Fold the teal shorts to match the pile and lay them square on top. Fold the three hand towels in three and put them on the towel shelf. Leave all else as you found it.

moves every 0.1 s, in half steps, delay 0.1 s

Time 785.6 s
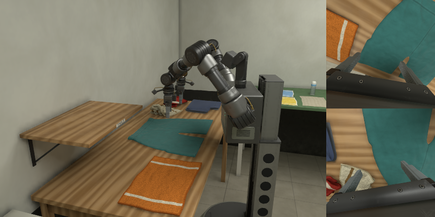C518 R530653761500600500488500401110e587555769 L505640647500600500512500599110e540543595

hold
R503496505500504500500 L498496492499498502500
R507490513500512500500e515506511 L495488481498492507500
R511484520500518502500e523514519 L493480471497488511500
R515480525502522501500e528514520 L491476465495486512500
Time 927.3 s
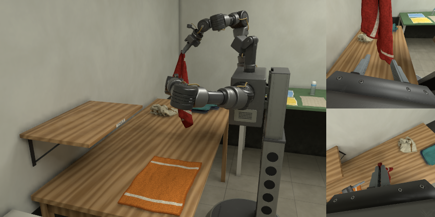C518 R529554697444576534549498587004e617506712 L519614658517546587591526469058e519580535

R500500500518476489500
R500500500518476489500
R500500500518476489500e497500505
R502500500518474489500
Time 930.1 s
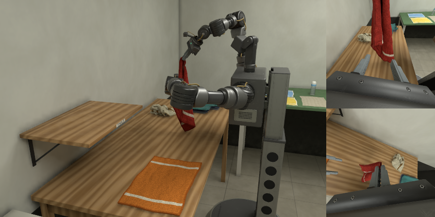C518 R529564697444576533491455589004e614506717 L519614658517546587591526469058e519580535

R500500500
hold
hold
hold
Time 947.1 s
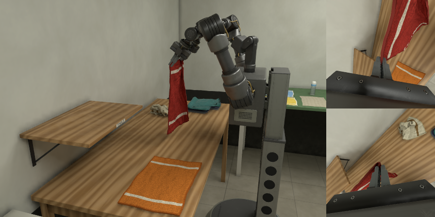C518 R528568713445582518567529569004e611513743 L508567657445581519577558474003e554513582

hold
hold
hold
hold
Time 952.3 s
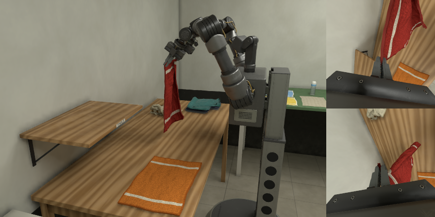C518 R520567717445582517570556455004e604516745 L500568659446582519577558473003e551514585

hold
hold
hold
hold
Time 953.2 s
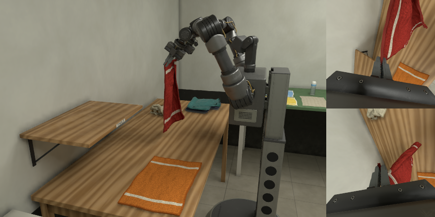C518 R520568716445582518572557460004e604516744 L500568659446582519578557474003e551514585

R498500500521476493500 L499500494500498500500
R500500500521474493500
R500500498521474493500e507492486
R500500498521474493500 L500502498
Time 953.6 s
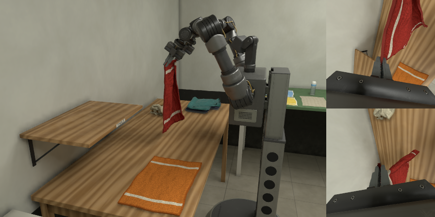C518 R519568716446582519581557484004e604515742 L500568658446582518578557474003e551514585

R500500498521474495500
R500502498521470493500
R500500500523468492500
R500500500523468492500
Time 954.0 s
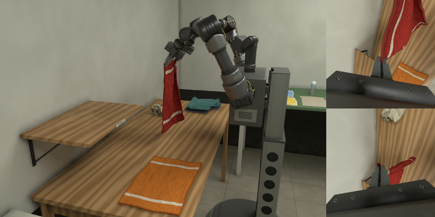C518 R519568715446582519584554504004e605514741 L500568658446582518578557474003e551514585

R502500500523468492500
R502500500523468492500
R500500500523468492500
R500500500521468493500
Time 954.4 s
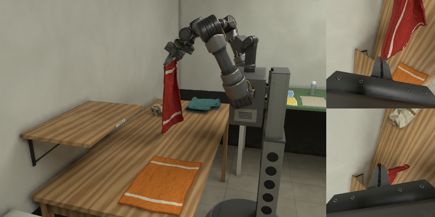C518 R519568715446582520583547530004e606514740 L500568658446582518578557474003e551514585

R500500500521468493500e508494492
R500500500521470493500
R500498500521470493500
R502498500521470493500 L501500498500498500500
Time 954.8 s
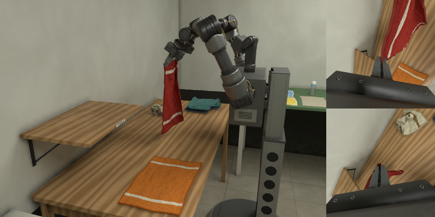C518 R519568715446582520576537554004e607513738 L500568658446582518578557474003e551514585

R500498500521470493500
R500500500521470493500
R500500500521470493500
R502500500521468493500
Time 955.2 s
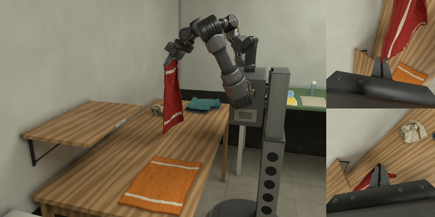C518 R519568715446582520563524574004e608512737 L500568658446582518578557475003e551514585

R500500500520468491500e494504508
R500500500520470491500
R500500500521470493500
R500500502521470493500
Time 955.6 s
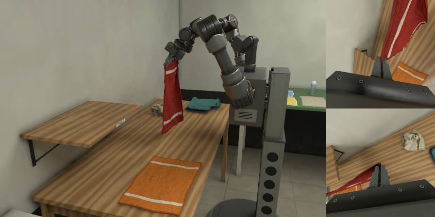C518 R519568715446582520546509588004e607512738 L500568658446582518578557475003e551514585

R502500500521468493500
R502500500521468493500
R500500500521470493500
R500500500521470493500e496502501
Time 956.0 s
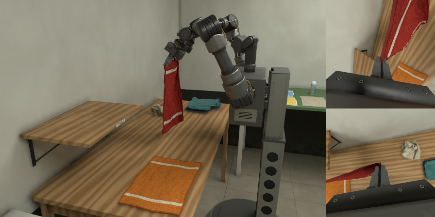C518 R519568715446582520526493596004e608512737 L500568658446582518578557475003e551514585

R500500500521470493500e492506508
R500500500521468493500
R500498502521470493500
R500498502521470493500 L500498500
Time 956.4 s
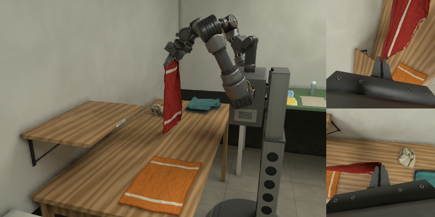C518 R519568715446582520501477597004e607512738 L500568658446582518578557475003e551514585

R502498500521470493500
R500500500520468491500
R500500500520470491500
R500500500513482495500
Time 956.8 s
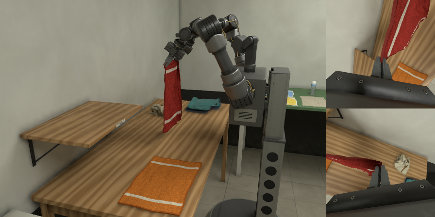C518 R519568715446582520481466592004e608512737 L500568658446582518578557475003e551514585

hold
hold
hold
hold
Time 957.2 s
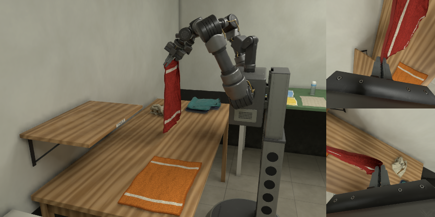C518 R519568715446582520476462590004e608512737 L500568658446582518578557475003e551514585

hold
hold
hold
hold
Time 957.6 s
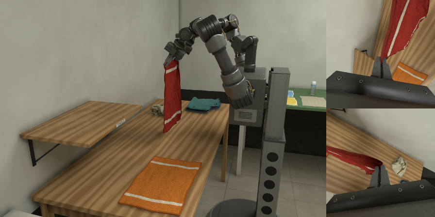C518 R519568715446582520476462590004e608512737 L500568658446582518578557475003e551514585

hold
hold
hold
hold
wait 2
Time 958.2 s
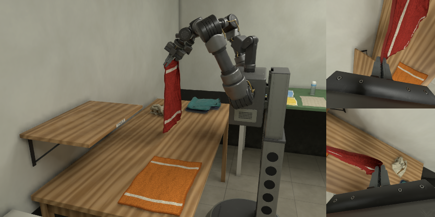C518 R519568715446582520476462590004e608512737 L500568658446582518578557475003e551514585

hold
hold
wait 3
R485502506500498502500 L486502503
R470502512 L471502509500500502500
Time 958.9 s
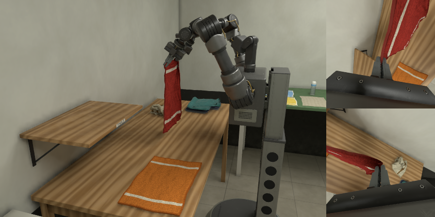C518 R518568715446582520476462589004e607512737 L499568658446582518578557475003e551514585

R460504514502500501500 L460504514501500504500
R458504515503500503500 L458504515
R462504512 L462504512499500504500
R466502511501498504500 L464500511
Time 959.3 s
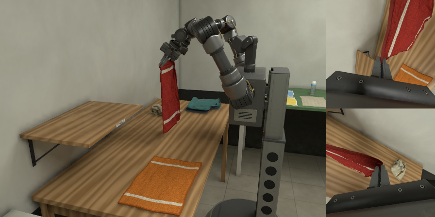C518 R510569718445581520476461589004e602514737 L491569661444581518577559475003e547516589

R466500513501498504500e469518510 L466500513501500504500
R462502514501498504500e467520508 L462502514501500504500
R460504514e472516503 L462504512501500504500
R462504512503500503500 L460504512501502504500
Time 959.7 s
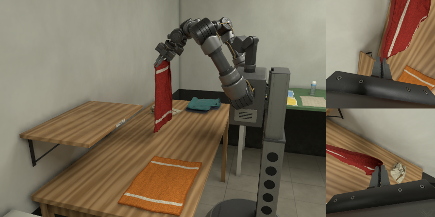C518 R503569720443580520476461589004e596517738 L484569664443580519576560475003e544518592

R463502509503500503500 L464502511
R466500511501500504500 L466502511501500504500
R464502513501498504500 L464502511501500504500e492506518
R464504513501498504500 L462502514501500506500
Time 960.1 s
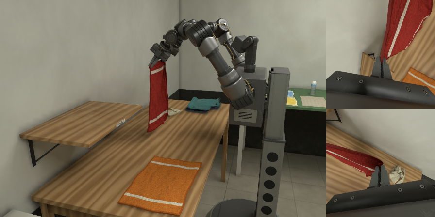C518 R495570722441578520477460589004e591520737 L476570666441578520574562475003e541520596

R462502514 L462502514
R464504511503500503500 L464502513501500504500
R467510508 L468508510
R471516507 L471516507
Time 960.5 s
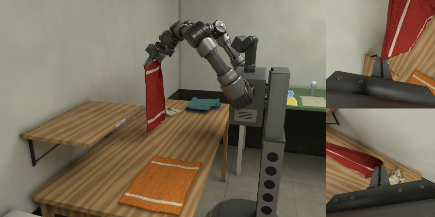C518 R488571725439577521478458588004e587522736 L469571669439577520573564475003e539522600

R473518509 L473520509
R474520511 L474520511
R474520511 L474520511
R477520508 L477520506
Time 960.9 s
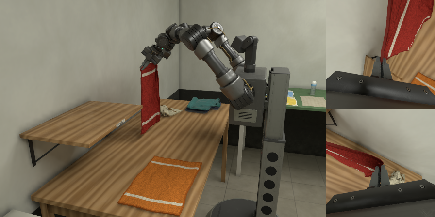C518 R481576727439577521478458588004e582525735 L463576671439577520573564475003e535525603

R492522502500500498500 L492522500500500498500
R508526498499500496500 L507526496
R519526495499500496500 L517524494499500496500
R521526495499500496500 L521526493499500496500
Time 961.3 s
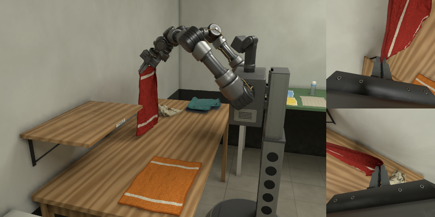C518 R482580727441578520477460588004e581527737 L463580671441578520574563475003e533527602

R527530493499500494500 L527528491499500494500
R531534490498498492500 L531534490496500493500
R534536487498500492500 L534536487496500493500e501498487
R536534489498500492500 L536534487498500492500e501498487
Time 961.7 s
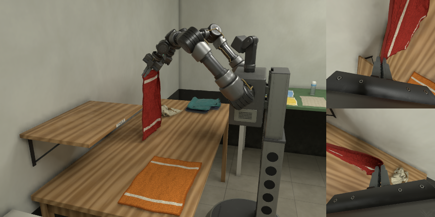C518 R489588725444581519475462589004e582527740 L470588669445581518577558473003e532527599

R538534488498500490500 L538532486498500492500
R536534489498500490500 L536534487498500492500
R534534489498500492500 L534536487496500493500
R534534489498500492500 L534536487496500491500
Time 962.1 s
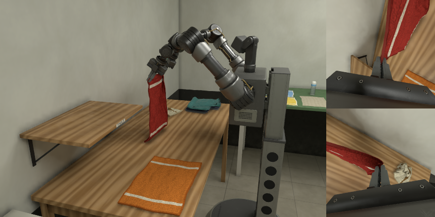C518 R495594722448584518473465590004e583528743 L476594666448584517579555473003e531528596

R536536489498498490500e504498509 L534534489496500491500
R536536489498498490500 L536534489498500492500
R536534489498500492500 L536534487498500492500
R536534489498500492500 L536536487498500492500
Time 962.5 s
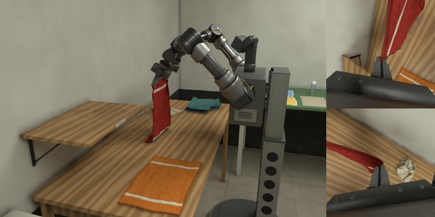C518 R502601720453587516471468590004e583528745 L483601664453587516582550472003e530529594

R534534489498500492500 L534534487496500491500
R534536489496500491500 L536534487496500491500
R534534489496500491500 L534534487498500492500e499502496
R536534489498500492500 L534534487498498492500e497504497
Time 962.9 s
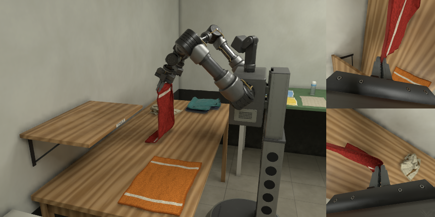C518 R510609718459590514470472591004e583530748 L491609661458590514585544471003e529530593

R536532489498500492500 L534532487498498490500
R534532489498500490500 L534532487496500491500
R532532490497500488500 L532532490496502491500
R532534490497500488500 L532532490496500491500
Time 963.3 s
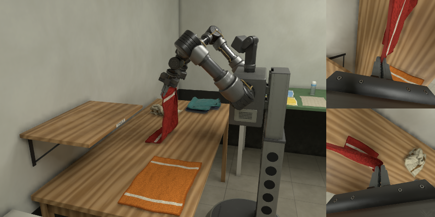C518 R516615716463592513468475591004e582531749 L497615659463592512587538470003e527531593

R532532490498498490500 L532532490498500490500
R532532490496500491500 L532532488498500490500
R534532489496500491500e495506503 L532532488498500490500
R532532490498500490500 L532532488496500491500
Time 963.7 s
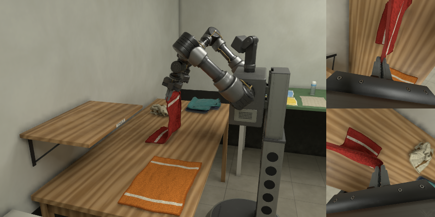C518 R523622713470595510467479592004e581533750 L504622657469595510590532470003e525534592

R532532490498500490500 L534532487496500491500
R534534489497500488500 L534532487495500489500
R532532490495500489500 L532532490497500488500e493510504
R532532490498500490500 L532532490498500490500
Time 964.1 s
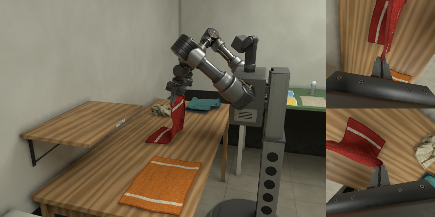C518 R529629711476597508465484592004e579535751 L511628655476597508592525469003e523536593

R532530490498500490500 L532532488498500490500
R534532489498498490500 L532532488496500491500
R532532490496500491500 L532532488496500491500
R533532492496500491500 L534532489496500491500
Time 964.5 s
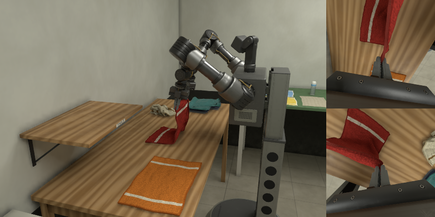C518 R537636709483598506464488593004e577538752 L518636652483598505593518468003e520539594

R533532492498500490500 L532532490498500490500
R532532490498500490500 L532532488498500490500
R534532487497500488500 L532532488498500490500
R532530488496500491500 L530530488496500491500
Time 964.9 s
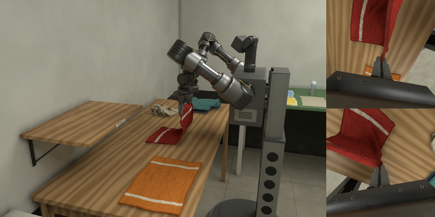C518 R543642707489599504464492593004e574542753 L524642650489599504594512468003e518543595

R521518495499500494500 L519518493
R508506500e500500498
Re501496498
L501498498
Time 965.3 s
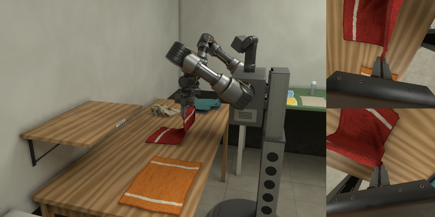C518 R545644706491600503464494593004e573543753 L526644649491600502594509468003e517544596

hold
L500500500500500498500
hold
hold
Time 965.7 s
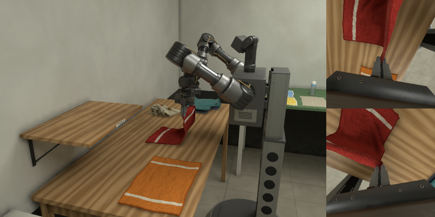C518 R545644706491600503464494593004e573543753 L526644649492600502594508468003e517544596

hold
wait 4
R513510495499500496500 L513510495500500498500
R526520489496500493500 L524520490499500494500e498506507
R533526485496498491500 L531526486498500492500
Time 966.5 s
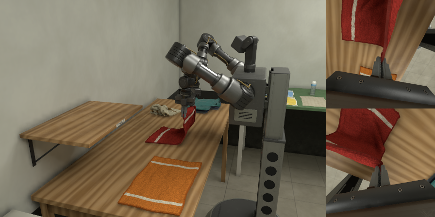C518 R548647705494600502464496593004e572544753 L529646648494600502595506468003e516545596

R531524486496498493500 L531524486496500493500
R531524486498500492500 L533524485496498493500
R531524486498500492500 L534522487498500490500
R531522486498500492500e488512493 L532522488498500490500
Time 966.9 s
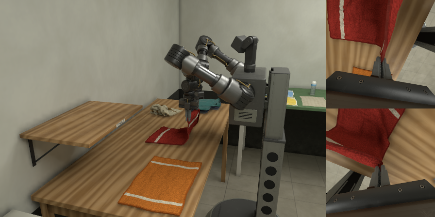C518 R554651702499600501463499593004e569548752 L535651646499600500595501468003e514548598

R531524486496500491500e488512493 L532524488498500492500
R531524486496500491500e486516493 L531524486498500492500
R531522486496500493500e484520496 L532522488498500492500
R532520488498500492500 L532522488498500492500
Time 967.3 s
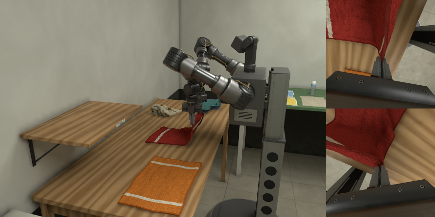C518 R560656699504600498463503593004e566551751 L542656643505600499595495468003e512552599

R530516488498500492500 L528516489498500492500
R530514488498500492500 L528514487496500493500
R530514488496500493500 L528514489496500493500
R528514489496500493500 L530514488499500494500
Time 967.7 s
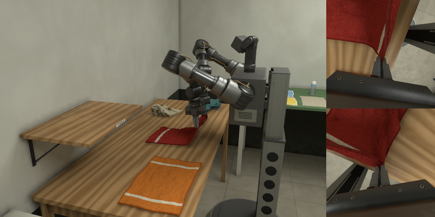C518 R567659696510599496464507593004e563554750 L548659640510599497594489468003e511555601

R526514489498500492500 L528514489499500494500
R528514489498498492500 L528514489498500492500
R530514488499498494500 L530514488496500493500e502500518
R524512490497500495500 L528512489497500495500e535450541
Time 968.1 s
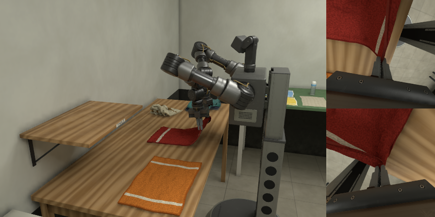C518 R572662694514599496463509593004e561557748 L553662638514599496594485469003e510557604

R523510492 L527512491497502495500e584394580
R519508495499500496500 L519508495e627370612
R500496502500500500500 L494492501500498502500e601406573
R477484508501500504500 L471480507503498505500e545452507
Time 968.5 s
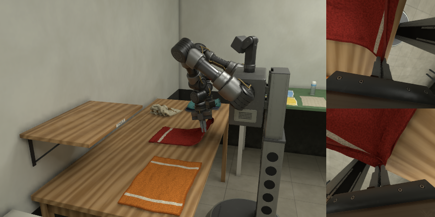C518 R575663694516599495464511593004e560559747 L557663637515599494594484469003e529537621

R461476510502500508500 L459476510506500507500e498482461
R459478508504500509500 L457478509504500507500e487494456
R461486510504500509500 L461486510502500510500e480504464
R464496513502500510500 L464496513502500510500e475516473
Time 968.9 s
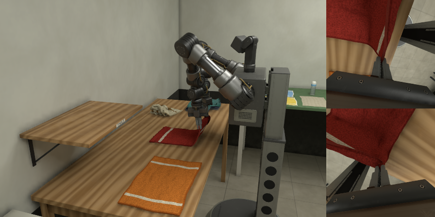C518 R566659696509600497463506593004e563554749 L548659640509600497594490468003e528535613

R463502516502500510500 L463504516502500510500e472524478
R460504514502500510500 L460504514502500510500e472526480
R460506512504500509500 L460506512502500510500e472528480
R462504512504500509500 L461504510502500510500e475526482
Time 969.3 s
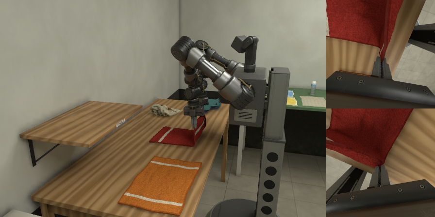C518 R559660698504600499463503593004e563555749 L541660642504600499595496468003e522540609

R475502508502500508500 L475502508502500508500e482518488
Le493506498
hold
hold
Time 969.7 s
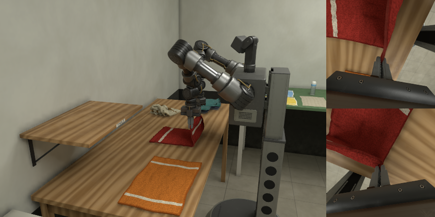C518 R556660699500600499463501593004e563555750 L538660643500600499595499468003e520543607

hold
R500500500
hold
hold
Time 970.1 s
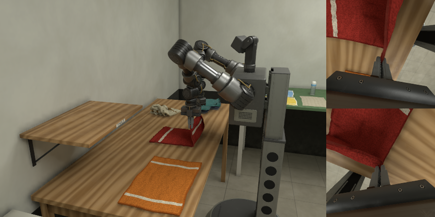C518 R556660699500600499463501593004e563555750 L538660643500600500595499468003e520543607

hold
hold
R491508504499500494500 L489508505498500492500e480522486
R482516509497500486500 L478518510497500486500e463546476
